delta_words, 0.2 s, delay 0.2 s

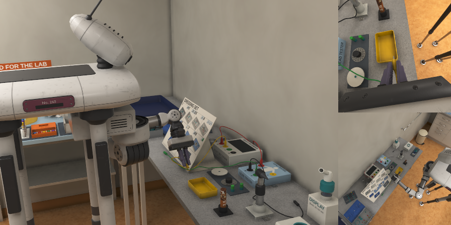R 54 735 1604, 23 83 -51, -91 0 -42, 11. Base. Camera 836, -1 29 96, 100 3 0

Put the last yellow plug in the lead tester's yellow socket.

R right 83 up 40 near 36 tipaway 16 cw 3 tipleft 7 close 11 B500500500
